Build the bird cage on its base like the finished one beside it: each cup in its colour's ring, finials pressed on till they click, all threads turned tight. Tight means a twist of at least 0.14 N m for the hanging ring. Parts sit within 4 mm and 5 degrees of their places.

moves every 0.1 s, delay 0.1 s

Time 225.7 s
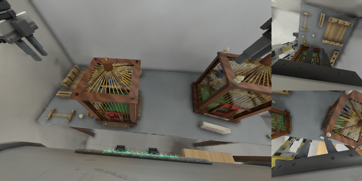C555 R585542308497599512595499530048e626513250 L406555330500600500509500600024e376510265 E504555

R566507499502491498500
R565507499502490498500
R565508500501489497500
R566510502501488497500
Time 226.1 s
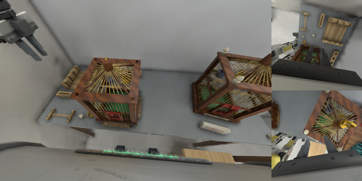C555 R613545307497599514590496544048e629521237 L406555330500600500509500600024e376510265 E504555

R565512502501486497500
R564514501501484498500
R563519500501482499500
R560525497502479499500
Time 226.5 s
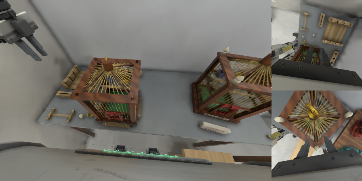C555 R641551307496599515578494562048e629523234 L406555330500600500509500600024e376510265 E504555

R554532492502477500500
R547539485502477501500
R539545479501477501500
R531549472500479499500
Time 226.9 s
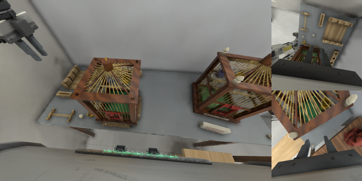C555 R663566302489598515553493585048e629524235 L406555330500600500509500600024e376510265 E504555

R525550467499481497500
R522551463498483495500
R519551463497485494500
R516552464496487494500
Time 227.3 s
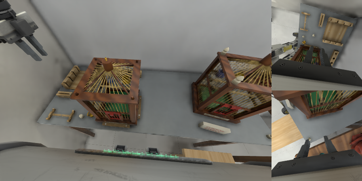C555 R674588287490599509527494596048e630527231 L406555330500600500509500600024e376510265 E504555

R514554466496489494500
R512557470496491494500
R509554477496493495500
R505547486497496497500
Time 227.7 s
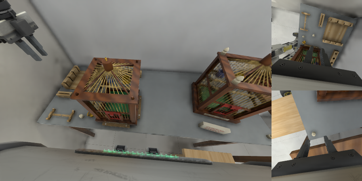C555 R680612273498600502512498599048e629529229 L406555330500600500509500600024e376510265 E504555

R503534493
R501518497500500499500
R500507499
hold
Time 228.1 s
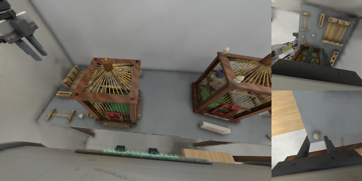C555 R681625270500600500509500600048e629533236 L406555330500600500509500600024e376510265 E504555

hold
hold
R500512501500500500492
R500524501
R499526500
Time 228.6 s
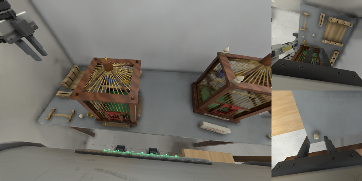C555 R681627270500600501509499600040e629534238 L406555330500600500509500600024e376510265 E504555

R500521499
R500512500
R500504501500499500500
hold
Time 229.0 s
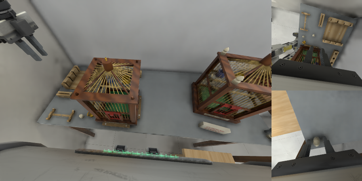C555 R681636270500600500509500600040e627540243 L406555330500600500509500600024e376510265 E504555

hold
R500500500500500500460
hold
hold
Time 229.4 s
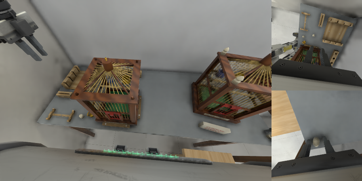C555 R681636270500600500508500600028e627541243 L406555330500600500509500600024e376510265 E504555

hold
R500497500
R500483501
R499466503
